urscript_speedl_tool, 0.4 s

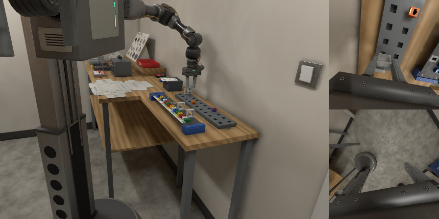R -160 32 310, 0 100 0, -24 0 -97, 110. L 179 391 1397, 0 100 0, -93 0 -37, 37. Base. Camera 479, 1 37 93, 100 -3 0

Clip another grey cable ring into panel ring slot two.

speedl(in_tool([0.000, 0.000, 0.000, 0.00, 0.00, 0.00]), a=5) # right
rq_move(0) # right
speedl(in_tool([0.098, 0.136, -0.014, 0.00, 0.00, 0.00]), a=5) # left
rq_move(192) # left
set_base([0.000, 0.000, 0.000])
